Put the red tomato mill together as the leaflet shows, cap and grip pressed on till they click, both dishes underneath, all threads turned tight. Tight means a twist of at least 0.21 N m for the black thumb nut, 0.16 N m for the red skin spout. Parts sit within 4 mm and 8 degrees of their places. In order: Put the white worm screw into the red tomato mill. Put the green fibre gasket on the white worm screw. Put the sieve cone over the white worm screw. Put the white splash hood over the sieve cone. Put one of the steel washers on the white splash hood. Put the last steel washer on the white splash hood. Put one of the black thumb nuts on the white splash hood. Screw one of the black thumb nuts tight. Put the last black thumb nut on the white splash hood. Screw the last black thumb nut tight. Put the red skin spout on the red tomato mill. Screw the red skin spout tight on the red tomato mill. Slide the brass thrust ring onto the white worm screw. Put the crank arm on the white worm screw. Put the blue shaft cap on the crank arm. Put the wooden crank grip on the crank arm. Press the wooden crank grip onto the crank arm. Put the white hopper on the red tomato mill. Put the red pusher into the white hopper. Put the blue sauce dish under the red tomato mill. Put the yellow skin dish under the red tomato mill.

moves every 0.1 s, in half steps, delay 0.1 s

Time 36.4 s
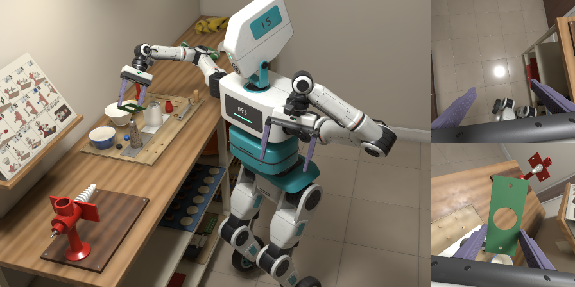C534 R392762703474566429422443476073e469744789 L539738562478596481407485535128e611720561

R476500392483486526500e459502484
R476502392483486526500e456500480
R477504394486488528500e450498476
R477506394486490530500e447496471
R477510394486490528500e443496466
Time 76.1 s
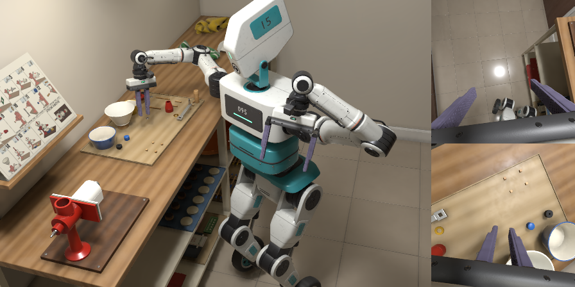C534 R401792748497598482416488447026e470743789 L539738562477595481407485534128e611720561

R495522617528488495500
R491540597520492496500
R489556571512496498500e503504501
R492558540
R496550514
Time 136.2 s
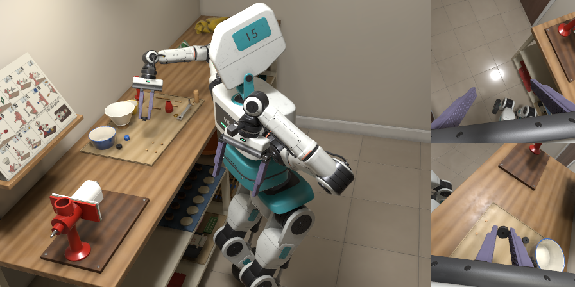C534 R405778710483580443403477497027e485736776 L500738540473595487419485557128e570720521

R450496403481486525500
R448496403481484525500
R446496404481486525500
R448496403483488524500
R448496403483488526500
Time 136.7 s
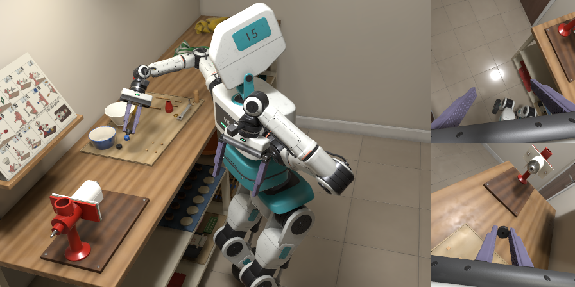C534 R391777683477564427411455490027e470740773 L500738540473595487419485557128e570720521

R449496405484488528500
R449496405484490528500
R451496404483492526500
R451494404483492526500
R451496404484492528500
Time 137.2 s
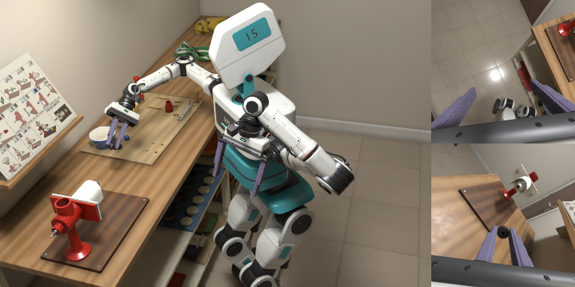C534 R378776656472545415426434489027e451745765 L500738540473595487419485557128e570720521

R453496404484494530500e437526447
R455494405484494530500e439530440
R457492405486496530500
R460496401486496528500
R462494401486498528500
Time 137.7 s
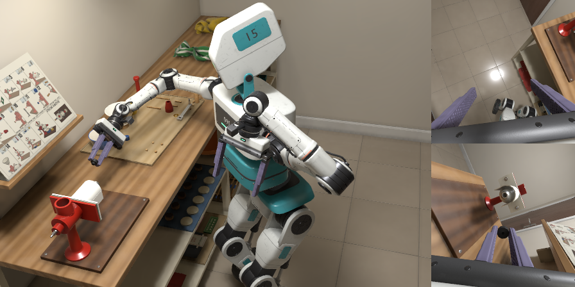C534 R366774629470525408446416495027e434753749 L500738540473595487419485557128e570720521

R467494401486498530500
R470494400486500530500
R472494400488500527500
R473494402490502522500
R473498410493502513500
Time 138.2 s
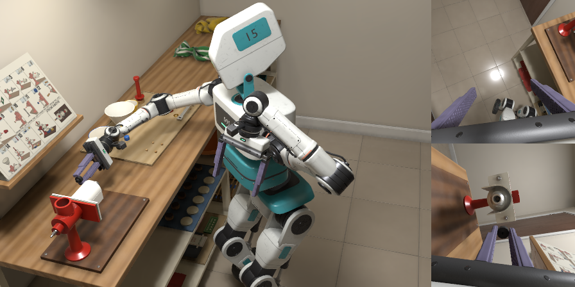C534 R358772601469504405470405506027e425772724 L500738540473595487419485557128e570720521

R475502422
R477500440501502502500
R482500457
R488500476
R495502491
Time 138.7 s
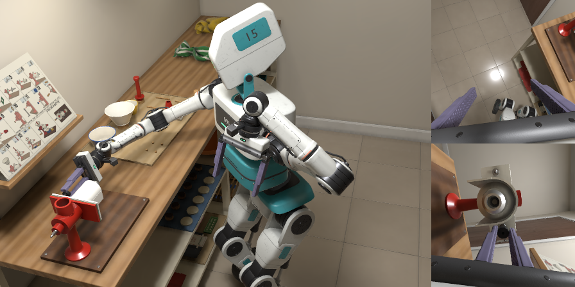C534 R352772581468500405475404509027e422776703 L500738540473595487419485557128e569720521

hold
R498500501
hold
hold
R499500498500502500500
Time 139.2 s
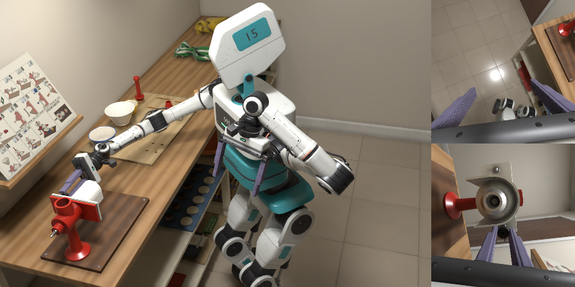C534 R352772580468500405475403508027e422775701 L500738540473595487419485557128e570720521

R499500496
R498500492500502500500
R496500489
R495500483
R493500479
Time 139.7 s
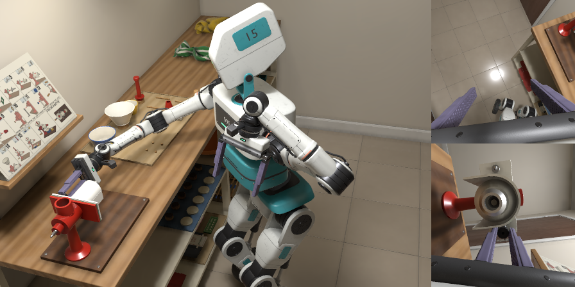C534 R351772579467500406475403509027e422775700 L500738540473595487419485557128e570720521

R494500487
hold
R499500498
hold
R499500498498500492500
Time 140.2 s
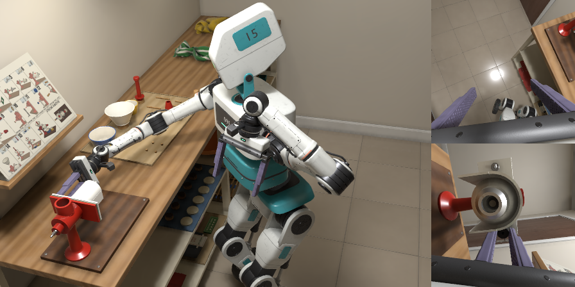C534 R350772576467500406476403509027e422775696 L500738540473595487419485557128e570720521

R499500498484502457500
R499500498472502419500
R499500498464500400500
R499500498462500399500e492476507
R499500498463500398500
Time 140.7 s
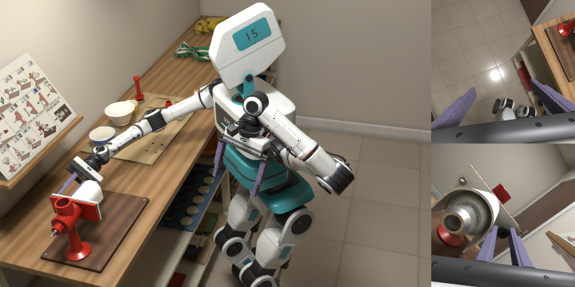C534 R350772576466500406426439527027e421772697 L500738540473595487419485557128e569720521

R499500498463500396500
R499500498461502397500
R499500498463502398500
R499500498463500398500
R499500498463502398500
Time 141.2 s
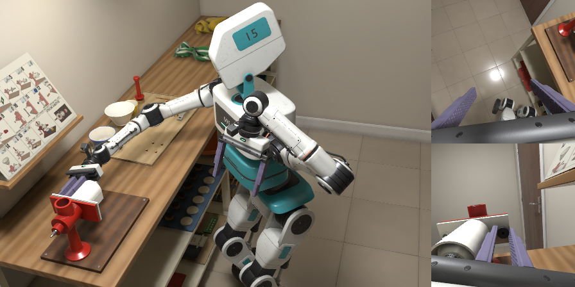C534 R350772576466501406413537532027e419766699 L500738540473595487419485557128e570720521

R500500500463502398500
R500500500463502398500
R500500500463502398500
R499500498463502398500
R499500498463502398500
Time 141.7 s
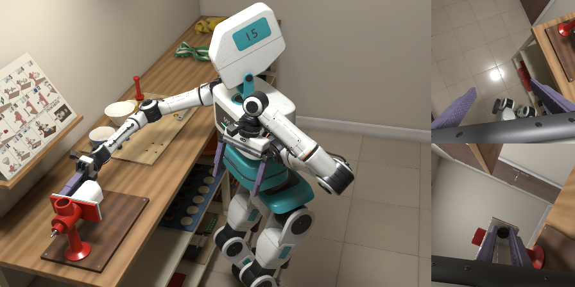C534 R350772576466501406486599506027e417761699 L500738540473595487419485557128e570720521

R500502500463500398500
R500502500463500398500
R500502500463502398500
R500502500463500398500
R500502500463500398500
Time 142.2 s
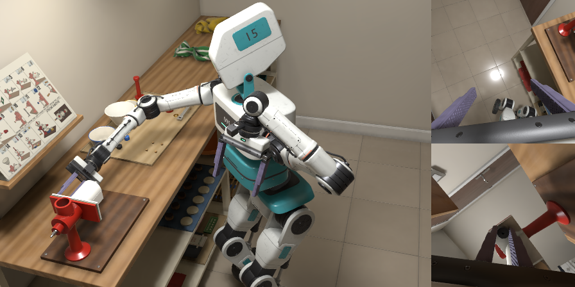C534 R350772576466501406573564474027e416756699 L500738540473595487419485557128e570720521

R500502500463500398500
R500502500463500398500e498472492
R500502500465500398500
R500502500465500398500
R500502500463502398500
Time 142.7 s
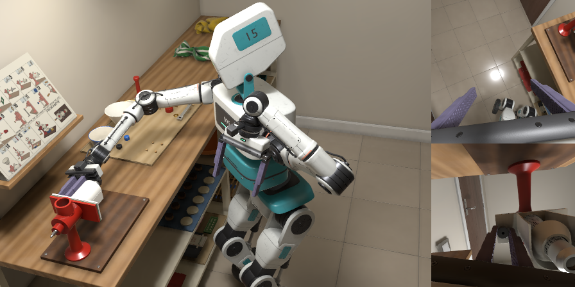C534 R350772576467501406589467469027e415749697 L500738540473595487419485557128e570720521

R500500500463502398500
R500500500463500398500
R500500500465500404510
R500500500479500440505
R500500500493500479500
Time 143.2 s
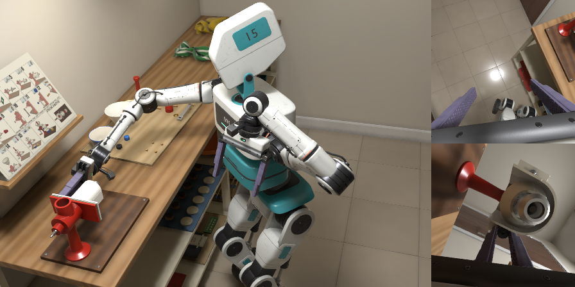C534 R350772576467500406524403491027e415746695 L500738540473595487419485557128e570720521

hold
hold
hold
R500500500502500508500
R500500500516500543500
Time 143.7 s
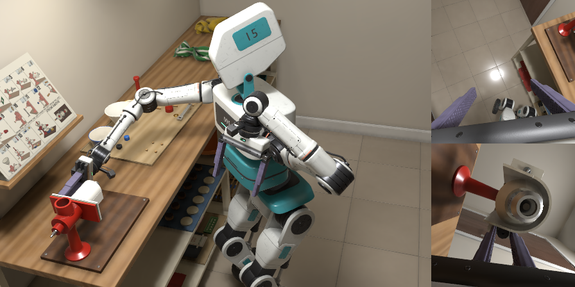C534 R350772576467500406521403492032e415745695 L500738540473595487419485557128e570720521

R500500500530500581500e501502504
R500500500536498600500
R502500499537498602500
R500502500537500602500
R498500501537500604500
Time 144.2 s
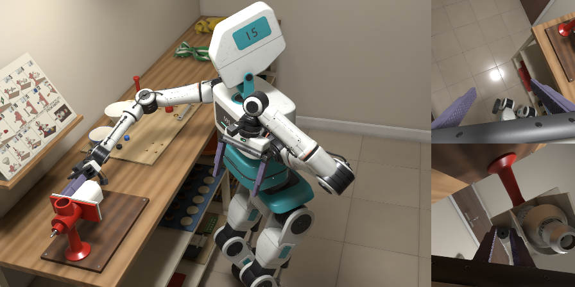C534 R350772576467501406583453471032e415747696 L500738540473595487419485557128e570720521

R500500500539500603500
R500500500537500602500
R500502500537500602500
R498500501537500602500
R500500500537500602500
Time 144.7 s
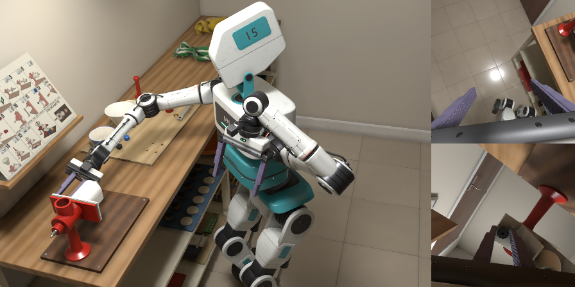C534 R350772576467501406585543470032e416753698 L500738540473596487419485557128e570720521

R500500500537500602500
R500500500537500602500e501514502
R500498500537500602500
R500500500538500601500
R500500500538500601500
